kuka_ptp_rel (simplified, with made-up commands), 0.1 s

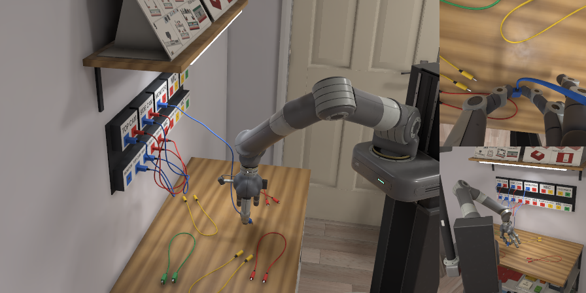R joints -25 62 -57 118 -87 -57 -126, 497 -177 852, 3 -1 -100, -48 -87 0, 12, tips 0 -11 175, 30 96 176, 0 25 179, -30 103 172. Torso joints 827. Base. Camera 1164 1232 1852, -34 -84 -42, -93 37 1

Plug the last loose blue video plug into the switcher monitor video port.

PTP_REL {A1 -0.16, A2 -0.20, A3 -0.50, A4 -0.03, A5 -0.26, A6 -0.48, A7 0.35}
GRIP(0.0)
